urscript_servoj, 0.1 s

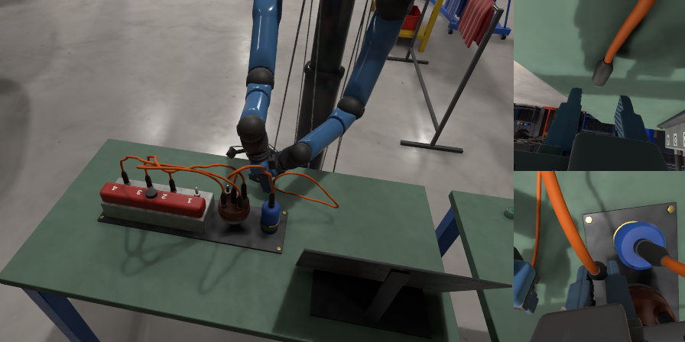R joints -17 43 60 15 -103 -85, 631 16 154, -7 25 -97, 96 27 0, 17. L joints -18 15 78 44 -83 101, 489 -80 49, -7 -70 -71, 100 -9 0, 37. Torso joints 787. Base. Camera 1336 244 930, -67 -25 -70, -38 92 3
servoj([-0.3026, 0.7569, 1.0488, 0.2664, -1.7906, -1.4761]) # right
rq_move(210) # right
servoj([-0.3157, 0.2551, 1.3615, 0.7704, -1.4513, 1.7636]) # left
rq_move(154) # left
set_torso([0.787])
set_base([0.000, 0.000, 0.0000])

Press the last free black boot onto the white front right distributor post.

servoj([-0.3020, 0.7562, 1.0504, 0.2682, -1.7913, -1.4761]) # right
rq_move(255) # right
servoj([-0.3143, 0.2688, 1.2809, 0.7810, -1.4207, 1.6996]) # left
rq_move(163) # left
set_base([0.000, 0.000, 0.0002])
